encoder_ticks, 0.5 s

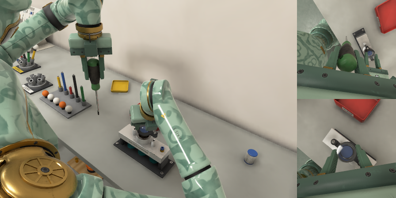R joints 67 36 -54 126 -146 109 -18, 438 -69 143, 23 42 -88, 87 -50 -1, 44. L joints 113 24 -69 116 -118 138 105, 347 71 300, 0 0 -100, 86 -51 0, 33. Torso joints 299. Base. Camera 80 -455 614, 57 60 -57, 75 -66 5
2813,2457,1431,3478,386,3284,1842,44,3332,2319,1266,3366,709,3614,3248,33,299,0,0,2048

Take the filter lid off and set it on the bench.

2820,2446,1445,3394,387,3275,1799,36,3332,2319,1266,3365,709,3614,3248,0,299,0,0,2048
